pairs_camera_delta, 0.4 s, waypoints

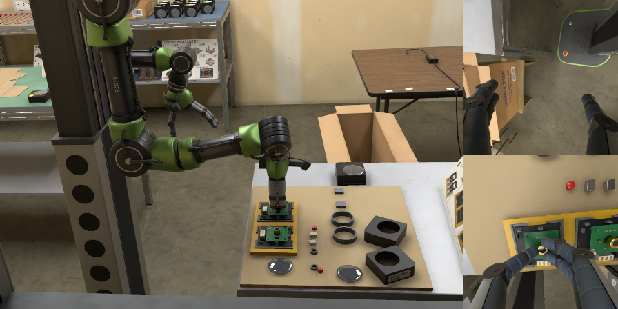R 122 124 1460, 6 89 45, -11 45 -88, 5, tips 0 -12 145, 12 10 146, -12 10 146. L -124 -80 1803, 39 84 38, -91 31 27, 126, tips 0 75 145, 12 -74 147, -12 -74 147. Base. Camera 1762, -6 -89 -45

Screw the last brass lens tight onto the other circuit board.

R: position x=+1 y=+0 z=-1 rotation rx=+3.7 ry=+51.7 rz=+25.7 grip=-5 thumb thumb_x=+0 thumb_y=+6 thumb_z=-2 index index_x=+0 index_y=-6 index_z=-2 middle middle_x=+0 middle_y=-6 middle_z=-2 | L: position x=+0 y=+0 z=+0 rotation rx=+0.0 ry=+0.0 rz=-0.1 | base forward=+0 left=+0 turn_left=+0.0
